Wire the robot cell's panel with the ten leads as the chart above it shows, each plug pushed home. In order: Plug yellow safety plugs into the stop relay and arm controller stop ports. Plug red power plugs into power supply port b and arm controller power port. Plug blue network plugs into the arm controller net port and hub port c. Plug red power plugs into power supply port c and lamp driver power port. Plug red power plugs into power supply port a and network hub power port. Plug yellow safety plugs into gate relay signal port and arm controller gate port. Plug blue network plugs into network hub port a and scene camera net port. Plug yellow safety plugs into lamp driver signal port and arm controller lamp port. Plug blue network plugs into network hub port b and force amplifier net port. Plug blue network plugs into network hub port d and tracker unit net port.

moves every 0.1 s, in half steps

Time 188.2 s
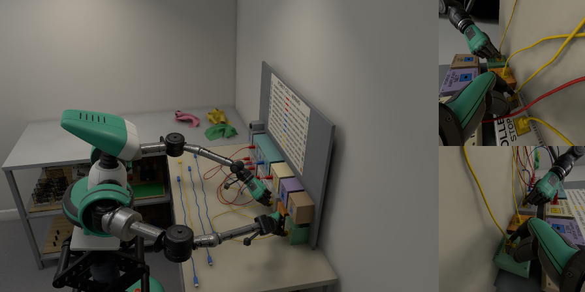C529 R565763538569571513480501598001t515536623i516559625m507545563r490543556l478542551e465712471 L555762587569571514481499598001t515464624i516441626m507455563r490457556l478459551e444711637

R494498500t504529486i506470484r499500499 Lt504467485i506533483r500499499
Rt505532484i507467482 Lt505466483i507535481
Lt505464482i507536480
Rt504525489i505474488 L496498499t505465482
R500498500t501509497i501491497 L500500500t504475489i505526487m500500502r500501502l500501501
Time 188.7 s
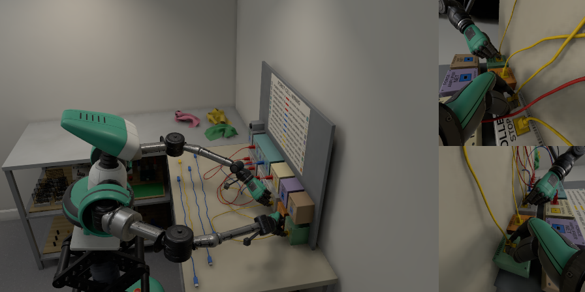C529 R565763538569571513480501598001t515536623i516559625m507545563r490543556l478542551e465712471 L555762587569571514481499598001t514464624i516441626m507455563r490457556l478458551e444711638

R504498501t500499500i500501500 L504500501t501495497i501506496m500500504r500502505l500501503
Rt500499500i500501500 L504500501t500510500i499491499m500502508r500504507l501503506
Rt500498500i500501500 L502500501t500512501i499489500m499501509r500502507l501502507
R494496498t500498500i500502500 L494496498t500512501i499488501r500501505l501501505
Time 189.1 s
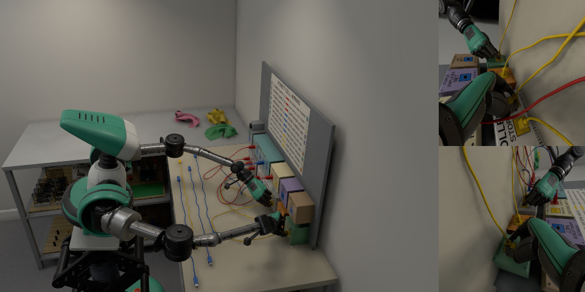C529 R565762538569572513480501598005t516533624i515562626m507545563r489543556l478542551e465712471 L555762587568572514481499598013t515473624i515433625m506457572r490460564l479461558e444711637

R482492497t500494500i500505500m500500502r500499502l500499501 L482490497t501506501i500495501m500500502r500499503
R466480494t499491500i499509499m500501504 L467476492m500500501r500500502l500500501
R452466491i499506500m500499505r500498506l501498505 L455462490t500499500i500502500m500500501l500500501
R440446490m500498507r500499504l501499504 L441446488e476430543
